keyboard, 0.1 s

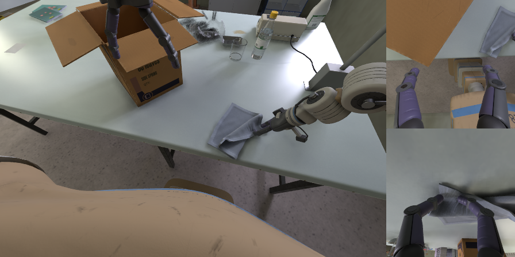R 270 480 276, -21 94 27, -80 0 -61, 28, tips 0 -23 145, 0 22 146. L -112 193 300, 0 100 0, 97 0 -24, 126, tips 0 75 146, 0 -74 147. Head 14 60. Camera 1256, 0 87 50, 100 0 0

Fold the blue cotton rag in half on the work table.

R> x28 thumb 0 3 -1 index 0 -4 -1
